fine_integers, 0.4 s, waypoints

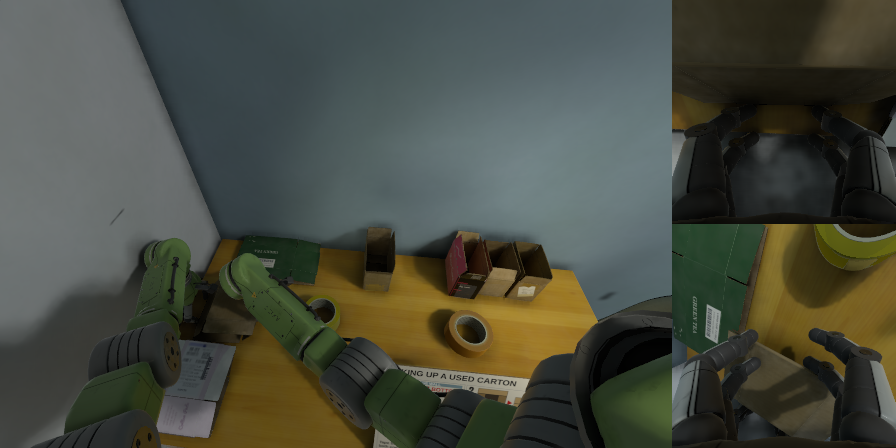R 581 63 72, 32 -5 -94, -95 -6 -32, 56, tips 19 -36 146, 18 36 146, -18 31 146, -18 -37 147. L 641 276 17, 4 9 -99, -94 34 -1, 61, tips 20 38 147, 18 -39 147, -18 -38 147, -18 38 147. Base. Camera 112 -19 840, 66 -17 -73, -25 -97 0
58145,6292,7228,-21152,20187,-4060,5558,1876,-3593,14634,1842,3564,14643,-1842,3070,14587,-1842,-3722,14663,64066,27609,1713,-17609,24945,830,6058,1957,3786,14658,1842,-3872,14686,-1842,-3803,14676,-1842,3800,14678,0,0,0

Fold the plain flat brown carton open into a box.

58761,7950,8691,-21120,20246,-4050,5590,1876,-3605,14635,1842,3585,14647,-1842,3209,14611,-1842,-3500,14664,63506,26173,1496,-18005,25500,286,6202,1957,3846,14668,1842,-3948,14711,-1842,-3776,14673,-1842,3772,14674,4,6,-1
